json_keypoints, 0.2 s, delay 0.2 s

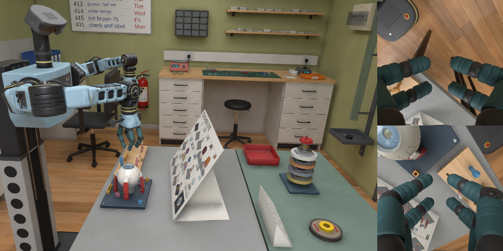R 442 -170 163, 0 2 -100, -76 65 1, 17, tips 19 -17 132, 19 17 131, -19 17 131, -19 -17 131. L 335 343 202, 0 1 -100, 64 77 0, 20, tips 19 18 109, 19 -18 109, -19 -18 109, -19 18 109. Base. Camera 684 -1222 638, -1 94 -34, 100 3 3
{"right": {"points": [442.4, -172.6, 283.1, 456.7, -182.5, 162.9, 428.1, -158.3, 163.3], "thumb": [18.5, -16.9, 131.6], "index": [18.6, 16.7, 131.2], "middle": [-18.6, 16.7, 131.2], "ring": [-18.6, -16.7, 131.2]}, "left": {"points": [335.2, 342.1, 321.8, 347.9, 358.2, 201.9, 322.3, 327.5, 201.7], "thumb": [18.6, 18.4, 109.0], "index": [18.6, -17.8, 108.8], "middle": [-18.6, -17.9, 109.0], "ring": [-18.6, 17.9, 109.0]}, "base": [0.0, 0.0, 0.000]}

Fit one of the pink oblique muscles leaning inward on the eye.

{"right": {"points": [431.7, -20.9, 258.1, 437.4, -37.9, 137.9, 426.6, -1.9, 138.2], "thumb": [18.5, -16.9, 131.7], "index": [18.6, 17.5, 131.3], "middle": [-18.6, 17.4, 131.3], "ring": [-18.6, -17.3, 131.4]}, "left": {"points": [335.3, 342.9, 321.7, 347.9, 358.9, 201.7, 322.3, 328.1, 201.6], "thumb": [18.6, 17.8, 108.8], "index": [18.6, -17.5, 108.7], "middle": [-18.6, -17.8, 108.7], "ring": [-18.6, 17.4, 108.7]}, "base": [0.2, -0.2, 0.000]}
